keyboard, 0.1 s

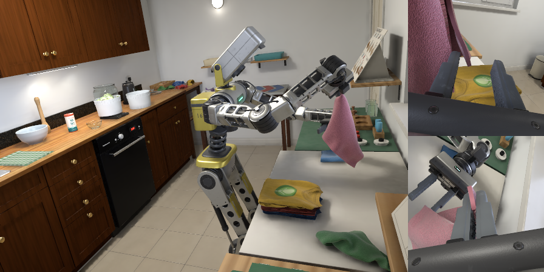R 498 294 1203, 37 63 68, 82 -57 9, 3. L 454 454 1241, -70 -3 -72, -72 9 69, 39. Base. Camera 1501, -4 31 95, 99 14 0

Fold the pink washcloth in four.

R> x3 L> a2 r1 s1
